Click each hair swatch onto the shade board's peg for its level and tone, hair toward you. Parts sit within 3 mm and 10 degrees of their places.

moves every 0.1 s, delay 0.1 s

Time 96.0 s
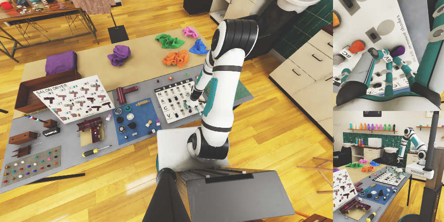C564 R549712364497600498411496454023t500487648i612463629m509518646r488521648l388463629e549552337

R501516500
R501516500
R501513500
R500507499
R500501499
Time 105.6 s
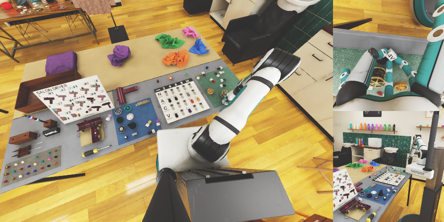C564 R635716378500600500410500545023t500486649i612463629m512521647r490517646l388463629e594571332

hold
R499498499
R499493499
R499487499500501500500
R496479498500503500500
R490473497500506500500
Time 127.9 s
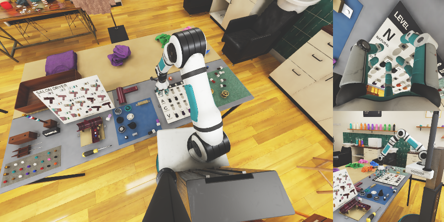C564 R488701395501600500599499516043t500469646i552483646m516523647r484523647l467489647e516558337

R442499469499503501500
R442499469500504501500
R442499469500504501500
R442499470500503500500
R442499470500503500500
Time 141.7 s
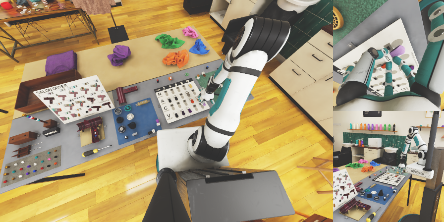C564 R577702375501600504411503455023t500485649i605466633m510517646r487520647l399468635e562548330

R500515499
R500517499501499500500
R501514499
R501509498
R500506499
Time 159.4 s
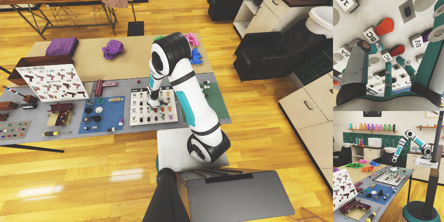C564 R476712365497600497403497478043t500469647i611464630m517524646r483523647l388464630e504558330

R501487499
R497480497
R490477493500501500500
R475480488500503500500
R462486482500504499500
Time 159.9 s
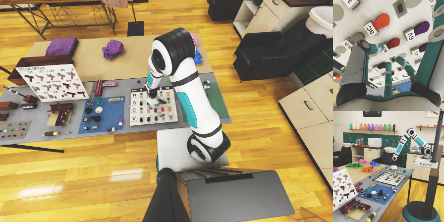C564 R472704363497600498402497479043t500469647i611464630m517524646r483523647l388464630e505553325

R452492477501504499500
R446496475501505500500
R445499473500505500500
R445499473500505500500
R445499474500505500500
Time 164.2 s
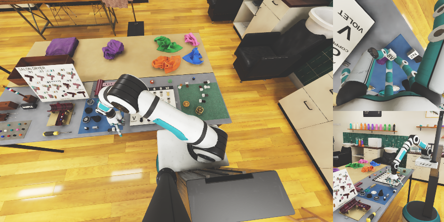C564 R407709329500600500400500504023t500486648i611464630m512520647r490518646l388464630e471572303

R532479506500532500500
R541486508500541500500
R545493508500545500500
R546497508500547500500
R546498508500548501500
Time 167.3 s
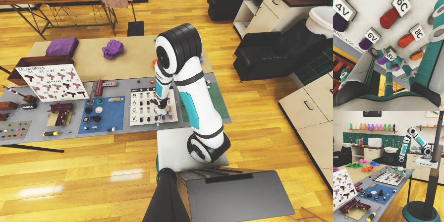C564 R492710347501600500600499500023t500486648i611464630m512520647r490518646l389464630e508549323

R501505499
R501507499
R501509499
R501512499
R501516499
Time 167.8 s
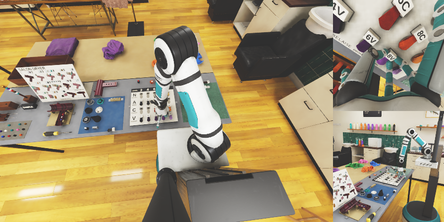C564 R492713347501600501600499500023t500486648i611464630m512521647r491518646l388464630e506552326

R501515499
R501513499
R501507499
R501501499
R501498499
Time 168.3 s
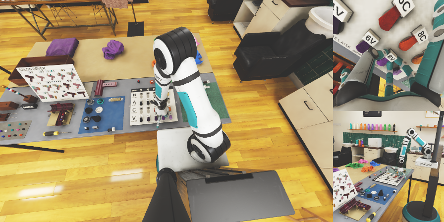C564 R491713348501600501600499500023t500487647i611464630m512521647r491519644l388464630e506552326

R501496499
hold
hold
hold
Rt500497497m502503500r495507499
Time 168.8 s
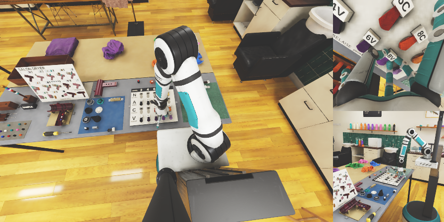C564 R492712347501600500600499500023t500487648i611464630m512521647r491519646l388464630e507551325

Rt500488498m503504500
Rt500488498m504505500r495507499
Rt500487497r494508500
Rt500488501m501500500r497502501
Rt500493502m500498500r498499502
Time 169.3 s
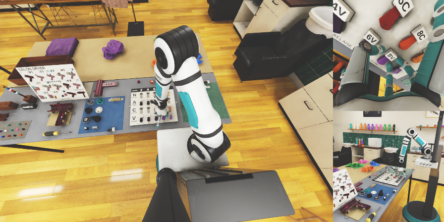C564 R492712347501600501600499500043t500473644i611464630m516526647r485527644l388464630e507551325

Rt500498503m500497500r499496502
Rt500501501
Rt500502500
Rm501499499
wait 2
R501493499
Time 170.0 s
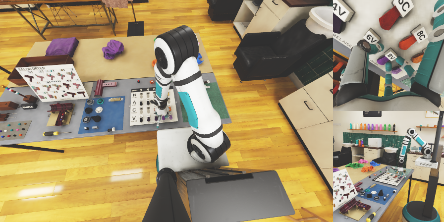C564 R492712347501600500600499500043t500469647i611464630m516523647r483523646l388464630e507551325

R501487500
R504481503
R508477509
R516480521
R524486533
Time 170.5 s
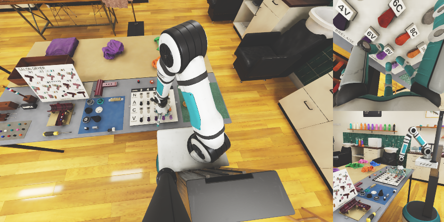C564 R493705349501600501600499500043t500469647i611464630m517523646r483523646l388464630e511546321

R531493542500501500500
R534496546
R535498548
R535499549
R536500548500501500500
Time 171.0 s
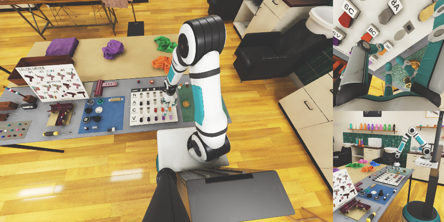C564 R508701371501600500600499499043t500469647i611464630m517523646r483523646l388464630e524547329

R536499548
R535499548501501500500
R535499548
R535499548
R535499548
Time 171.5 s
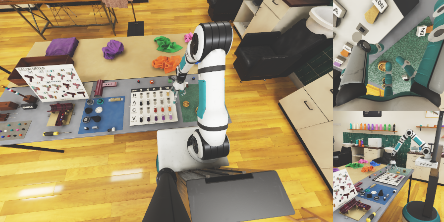C564 R527701398500600500600500498043t500469647i611464630m517523646r483523646l388464630e535555339

R535500548500501500500
R534501547
R529502540
R523503531
R515505520501501500500
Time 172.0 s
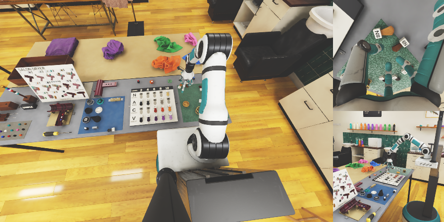C564 R545702423500600499600500497043t500469647i611464630m517523646r483523646l388464630e544568349

R509506511
R504503504501500500500
hold
hold
hold
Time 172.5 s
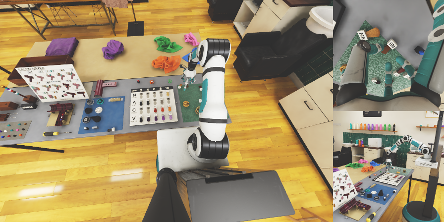C564 R549704429500600500600500496043t500469647i611464630m517523646r483523646l388464630e546574352

hold
R501508503500494500500
R501516506500489500500
R501520505500490500500
R501519503501493500500
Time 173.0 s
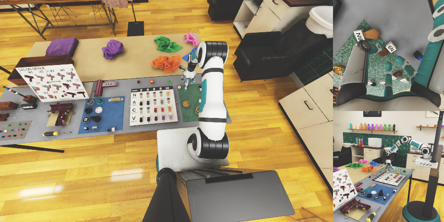C564 R549709431500600500600500506043t500469647i611464630m517523646r483523646l388464630e547578354

R501515500
R500511499
R500506500
R500503499
hold
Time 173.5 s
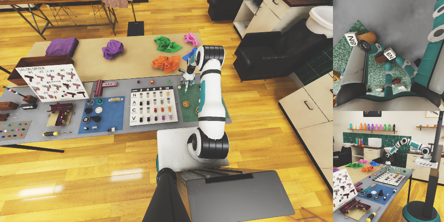C564 R549715432500600500599500511043t500469647i611464630m517523646r483523646l388464630e547583356

hold
hold
Rt500513502m494493501r505492501
Rt500520498m492489497r508488497
Rt500522495m491488496r509488496
Rt500527487m490486492r510486492
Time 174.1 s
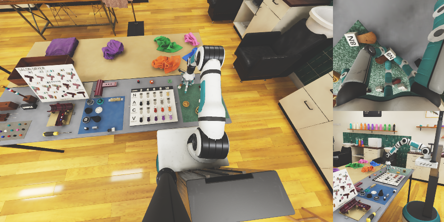C564 R549716432500600500599500510028t500479648i611464630m513519647r487518647l389464630e547583356

Rt500527485m490484490r510485490
Rt500526485r510484489
Rt500525486m491482489r509483489
Rt500524486
Rm491481489
Rr508483489
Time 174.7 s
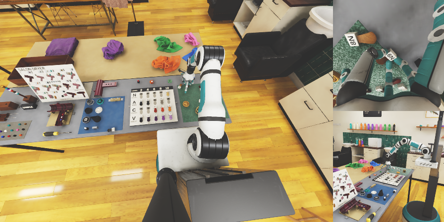C564 R549716432500600500599500510023t500485648i611464630m512520647r490517646l388464630e547583356

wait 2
R501493499
R500486499
R497477498
R490471496
R475472490
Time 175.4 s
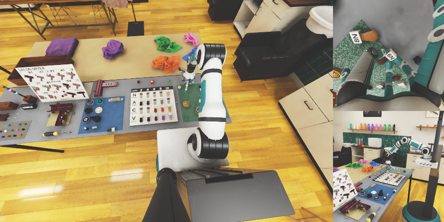C564 R549710432500600500599500510023t500485648i611464630m512520647r490517646l388464630e546579355

R459478484499501501500
R447487480499502501500
R440494478
R437498476499501500500
R437499476499502501500
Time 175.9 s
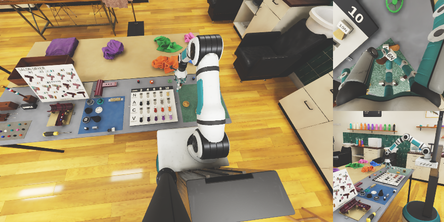C564 R526701423499600500600501509023t500485648i611464630m512520647r490517646l389464630e535568349

R437500476
R437499476500501501500
R437499476500502501500
R439499477499502501500
R448500480
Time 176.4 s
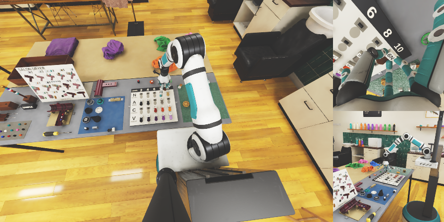C564 R491701411499600499600501505023t500485648i611464630m512520647r490517646l389464630e517566343

R459501484
R473501489500501502500
R484501493
R494501497
R499500499
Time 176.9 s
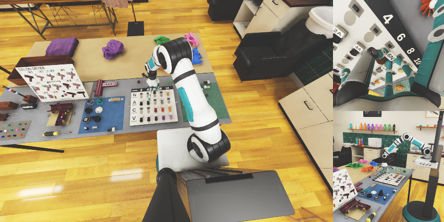C564 R472702403498600499600502504023t500485648i611464630m512520647r490517646l389464630e508567340

hold
hold
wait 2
R501506499
R501514499
R501516499
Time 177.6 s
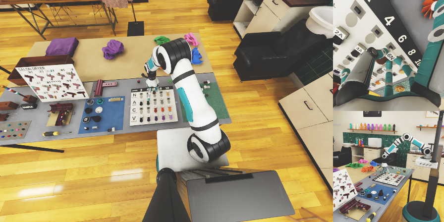C564 R470703403497600499600503504023t500485648i611464630m512520647r490517646l389464630e507568340

R501513499
R501510499
R501506500
R501504499
R501505499
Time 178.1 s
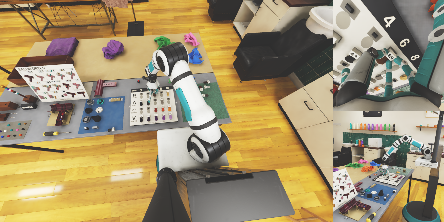C564 R471710403497600499600503504023t500485648i611464630m512520647r490517646l389464630e506573343

R501507499
R501511499
R501515499
R501519499
R502519498
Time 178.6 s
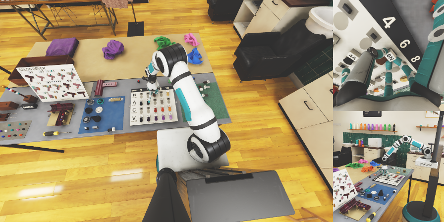C564 R470712404497600499600503504022t500484649i611464630m510519645r490516645l388464630e505575344

R502515498
R502508498
R501501499
R501498499
R502496499
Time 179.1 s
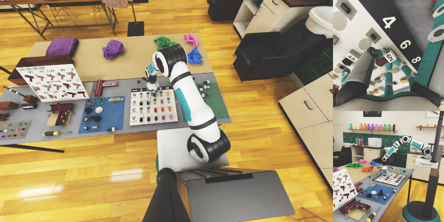C564 R470713404498600499600502504021t500484649i611464630m509519644r491516643l388464630e505575344

R502496498
hold
R501498499
hold
hold
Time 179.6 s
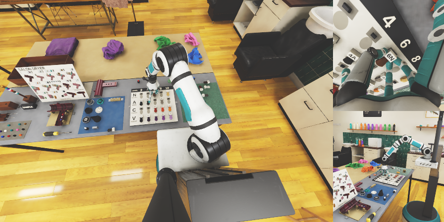C564 R471712403497600499600503504021t500484649i611464630m509519645r491516644l389464630e506574343

hold
R501498499
hold
R501498499
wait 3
R501494499
R501489499
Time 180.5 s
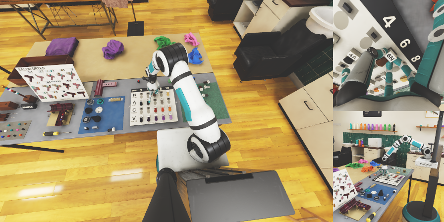C564 R471712403497600499600503504021t500484649i611464630m509519645r491516644l389464630e506574343

R501486499
R501487499
R501489500
R501493499
hold
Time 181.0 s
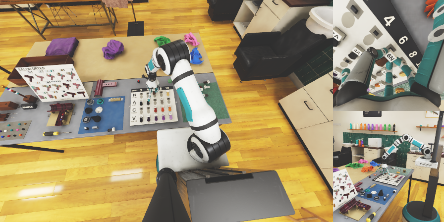C564 R471706403497600499600503504021t500484649i611464630m509519645r491516644l389464630e507570341

R501498499
hold
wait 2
R501505500501501501500
R501511500502501502500
R501512499502501502500
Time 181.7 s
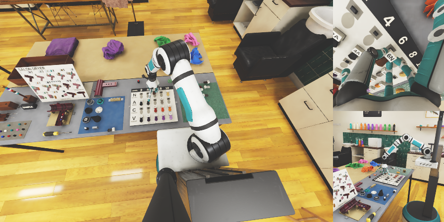C564 R471707403497600500600503503021t500484649i611464630m509519645r491516644l389464630e507570341

R501508499
R501506499
R500505500
R501504500
R501503500
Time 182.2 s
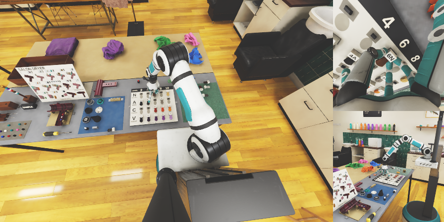C564 R470712403495600501600505502021t500484649i611464630m509519645r491516644l389464630e506573343

hold
R499499499
R499499498
R500499497
R502499497
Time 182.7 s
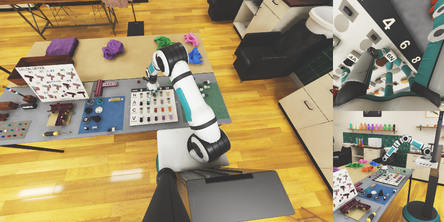C564 R470712403495600501600505503021t500484649i611464630m509519645r492516644l388464630e506573343

R503499498
R504499499
R504499501
R502499502
R500499502
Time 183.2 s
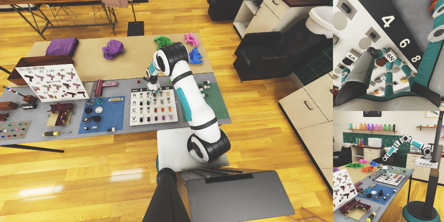C564 R471712403495600501600505503021t500484649i611464630m509519645r492516644l389464630e506573343

R498498501
R497499501
R499501499
R502501497
hold
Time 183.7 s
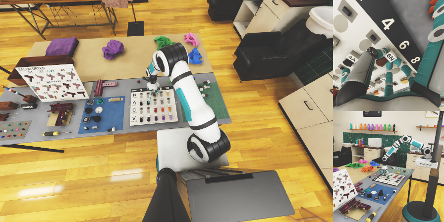C564 R470712404495600501600505503021t500484649i611464630m510519645r492516644l389464630e506574343

R502501498
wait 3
Rt500496497m505507499r495507499
Rt500488498
Rt500488498m505507499r495507499
Rt500487497m506508500r494507499
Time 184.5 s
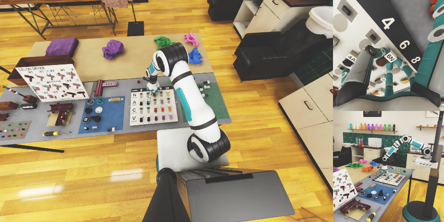C564 R470713403495600501600505503028t500480647i611464630m512522644r490519643l389464630e506574343

R501499499t500487500m503502502r494505502
Rt500493500m502498502r496501503
Rt500498502m500496502
Rt500503501r500498503
hold
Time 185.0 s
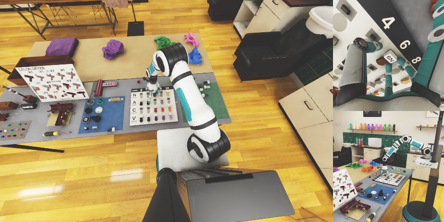C564 R470713403495600501600505503048t500464646i611464630m517525646r483525645l388464630e506574343

Rm500499500
Rr500499500
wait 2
R502497499500499499500
R502496499500498497500
R502496499500498497500
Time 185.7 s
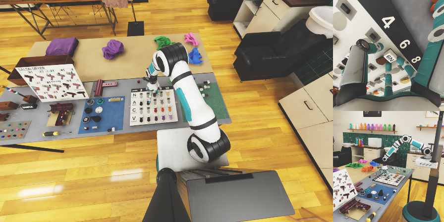C564 R471713403497600501600503504044t500467647i611464630m517523646r483523647l388464630e506574343

R502497499499498497500
hold
hold
hold
Rt500513503m495492501r505492501
Rt500519498m492488496r508488496
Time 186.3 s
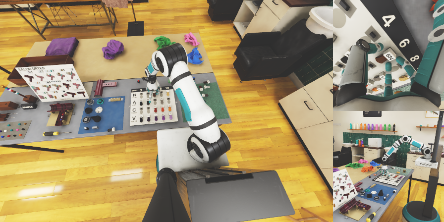C564 R471712403500600500600500506044t500467647i611464630m517523646r483523647l388464630e505574343

Rt500521495m491488495r509487495
Rt500526489m490487493r510486493
Rt500526488m491486492r510487492
Rt500524489m491484491r510486491
Rt500522489m491482490r509484489
